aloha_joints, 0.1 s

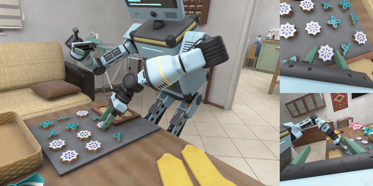R joints 77 29 -22 103 -63 71 -41, 506 -79 283, -8 99 -7, 100 7 -6, 110. L joints -43 137 53 106 -121 35 58, 612 193 36, 54 -24 -81, -43 -90 -1, 56. Torso joints 329. Base. Camera 975 820 442, -62 -70 -35, -76 65 6
[-0.752, 2.399, 0.924, 1.847, -2.116, 0.617, 1.006, 0.51, 1.349, 0.510, -0.383, 1.795, -1.101, 1.233, -0.711, 1.00, 0.329, 0.000, 0.000, 0.000]

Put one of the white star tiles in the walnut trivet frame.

[-0.741, 2.397, 0.924, 1.851, -2.105, 0.621, 1.000, 0.48, 1.349, 0.511, -0.383, 1.796, -1.101, 1.233, -0.711, 1.00, 0.329, 0.000, 0.000, 0.000]
